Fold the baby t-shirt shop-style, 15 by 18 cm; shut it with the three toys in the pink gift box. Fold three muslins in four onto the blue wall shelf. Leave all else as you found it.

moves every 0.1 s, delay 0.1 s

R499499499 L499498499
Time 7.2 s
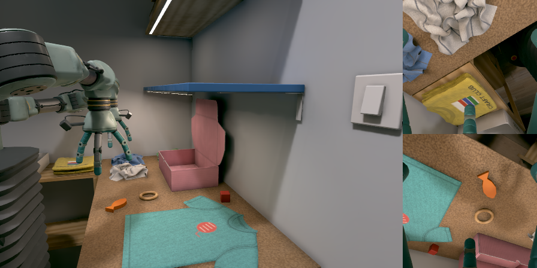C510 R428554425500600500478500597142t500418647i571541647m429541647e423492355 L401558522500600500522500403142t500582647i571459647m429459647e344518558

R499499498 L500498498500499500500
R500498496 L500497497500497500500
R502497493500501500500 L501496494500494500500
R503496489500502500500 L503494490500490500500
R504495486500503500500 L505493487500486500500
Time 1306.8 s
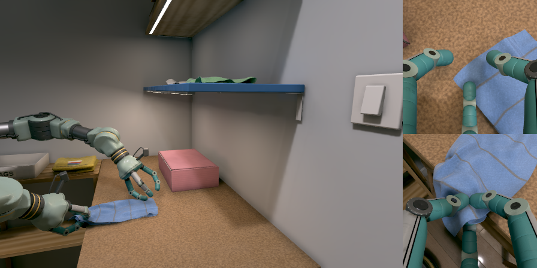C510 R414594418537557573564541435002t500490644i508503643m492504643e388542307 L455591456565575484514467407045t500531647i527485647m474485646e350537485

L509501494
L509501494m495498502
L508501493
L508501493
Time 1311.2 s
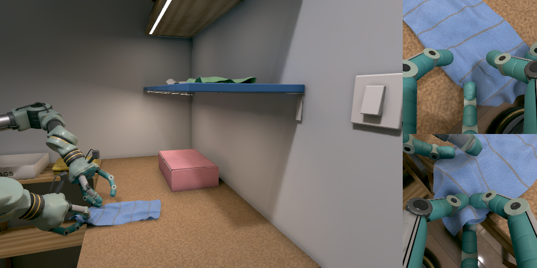C510 R414594418537557573564541435002t500490644i508503643m492504643e388542307 L421588438564572472497465406046t500531647i527485647m473485647e335528503

L498503499
L498503498
L499503499
L499503499
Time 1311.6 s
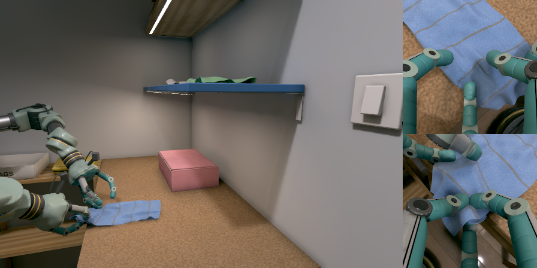C510 R414594418537557573564541435002t500490644i508503643m492504643e388542307 L421590438564572472497465406045t500531647i527485647m474485647e336530503

L499503499
L499498500m499499500
hold
Lm497498501
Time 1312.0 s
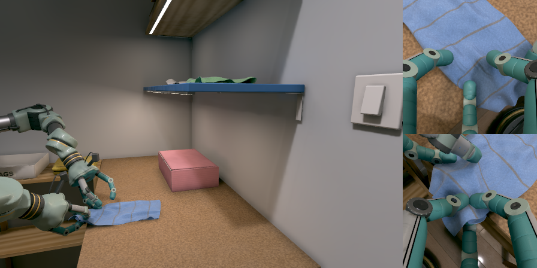C510 R414594418537557573564541435002t500490644i508503643m492504643e388542307 L421590438564572472497465406044t500531647i527485647m475485646e336530503

Lm499499500
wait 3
L498500500
L498500501
L498500503m499500500
L499500505
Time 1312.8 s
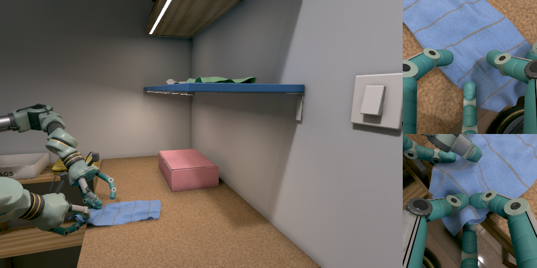C510 R414594418537557573564541435002t500490644i508503643m492504643e388542307 L421590438564572472497465406045t500531647i527485647m475485646e336530503

L499500507m499499501
L500499508
L501499509m498498501
L501499508m498497501
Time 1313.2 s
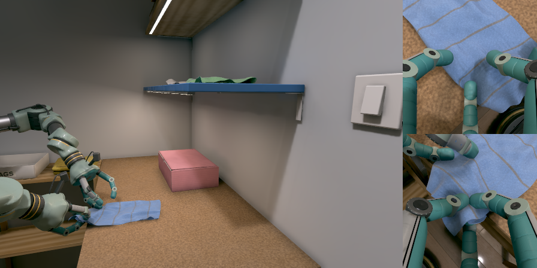C510 R414594418537557573564541435002t500490644i508503643m492504643e388542307 L421590440564572472497465406044t500531647i527485647m475487646e334530504

L501499507m498497501
L500499506
L500499504m497496501
hold
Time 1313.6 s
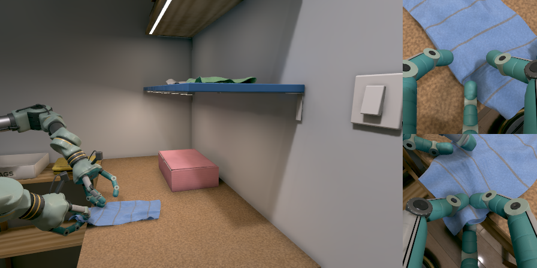C510 R414594418537557573564541435002t500490644i508503643m492504643e388542307 L422590443564572471497465406044t500531647i527485647m474487646e333530506

Lm497495501
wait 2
L499495500m498495501
L498490500m497494501
L495485501
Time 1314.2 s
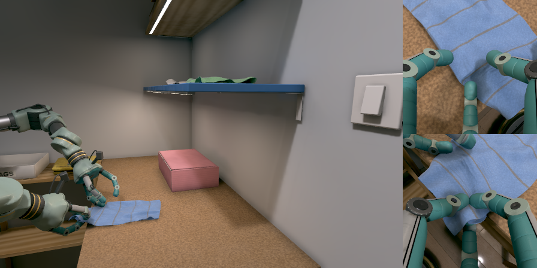C510 R414594418537557573564541435002t500490644i508503643m492504643e388542307 L422590443564572472497465406045t500531647i527485647m473485647e333530506

L491483504500500499500t500503500i502498500m496495500
L483485509498501496500
L476489513497502494500t500504500i503498500m496496500
Ri479489484 L471495515497502493500t500503500i503498500m497496500
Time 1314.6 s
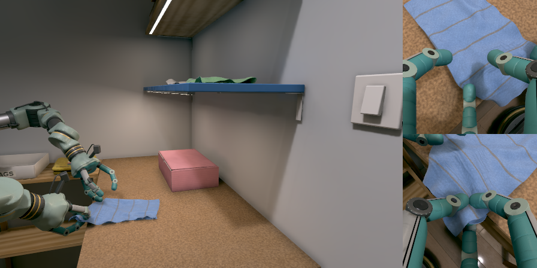C510 R414594418537557573564541435002t500490644i508503643m492504643e388542307 L419585445565570471497465407051t500533647i528483647m469482647e330527508

L470500512497502493500t500504500i504498500m498499500
L470506508496503493500t500504500i504498500m499501500
L473510504496504493500t500504500i504498500m499501500
L482515501497503494500t500504500i504498500m498500500
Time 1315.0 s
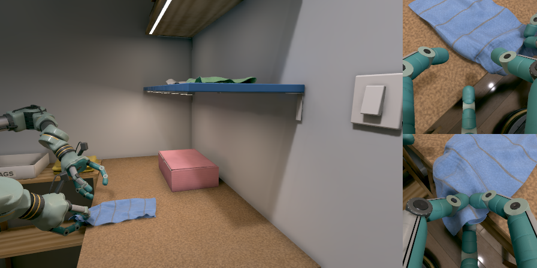C510 R414594418537557573564541435002t500490644i508503643m492504643e388542307 L407585450571562465489460409061t500538647i533481647m466479647e316536520

L491518498498501496500t500503500m497500500e495522504
L498517496
L500514496500500499500t500501500
L500507497t500501500
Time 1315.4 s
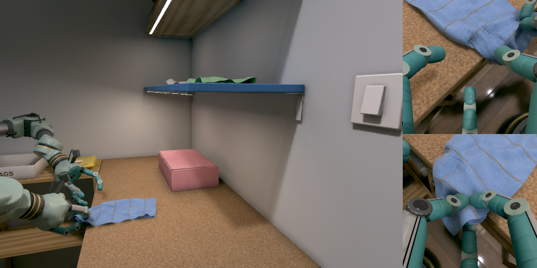C510 R414594418537557573564541435002t500490644i508503643m492504643e388542307 L404592449573557463486459410066t500541647i536479647m464480647e314543521

hold
hold
hold
L498495500t500499500m501500500
L497490501500500501500i499501500
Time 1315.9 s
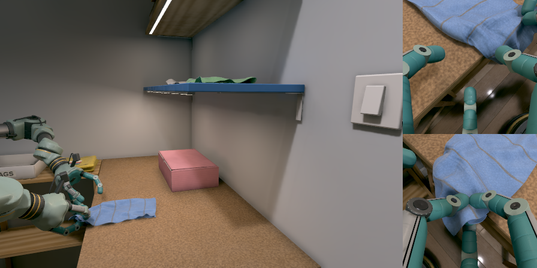C510 R414594418537557573564541435002t500490644i508503643m492504643e388542307 L404593449573557463486459410067t500542647i536479647m464480647e314544521

L496481503501499502500t500496500i495503499m506503499
L497475504502498503500i497502500m504502500
L505473506503497505500t500495499i494503499m507504498
L515475507503496507500t500488497i486508496m514508496
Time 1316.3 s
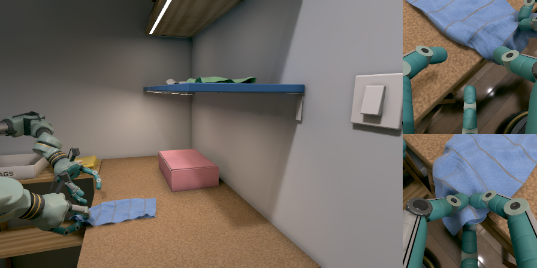C510 R414594418537557573564541435002t500490644i508503643m492504643e388542307 L403587450572559464488460409060t500539647i533481646m467481647e314538522

L527480508503495507500t500498500i498501500m503501500e521467482
L534485508503495506500t500494499i493504498m507504498e525474479
L537490507503495505500t500502502i504498502m495497502
L537494504502495504500t500502501i502499501m497499501
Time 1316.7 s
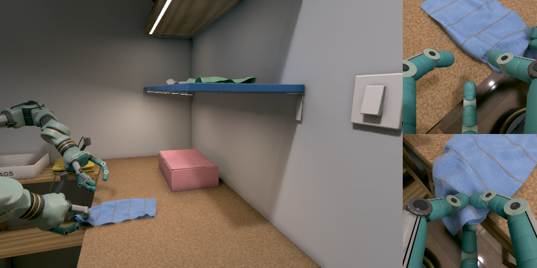C510 R414594418537557573564541435002t500490644i508503643m492504643e388542307 L412580453569566471496463407045t500532646i526485645m475485645e320526516

L537496502501495503500t500501501m496498502
L538497501501495502500i500500501m500500501
L538498500501496502500t500495499i495503499m505503499
L538498499501496502500t500499500i500500501m501500500
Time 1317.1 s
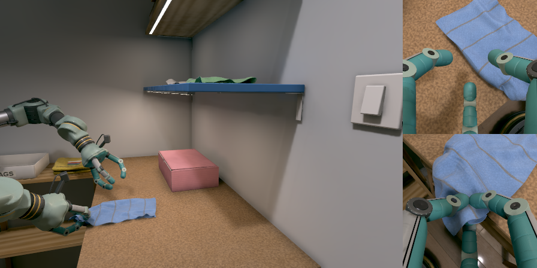C510 R414594418537557573564541435002t500490644i508503643m492504643e388542307 L427579455567570476504464407048t500533647i527484646m472484647e330524508

L537499498501496502500i501500500
L536500497501496501500t500501501i502499501
L536503497501496501500m499500500
L535505496501497501500
